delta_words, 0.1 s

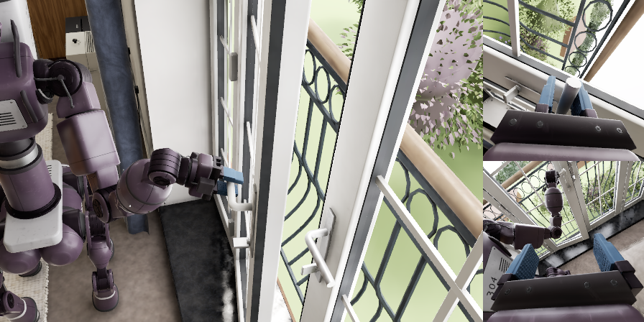R -730 684 763, 96 28 3, -4 24 -97, 94. L 3 777 810, 95 31 3, 31 -94 14, 28. Camera 1862, 2 66 75, 100 -2 0

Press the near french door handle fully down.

R right 0 L down 19 near 5 tipnear 10 tipright 1 close 1
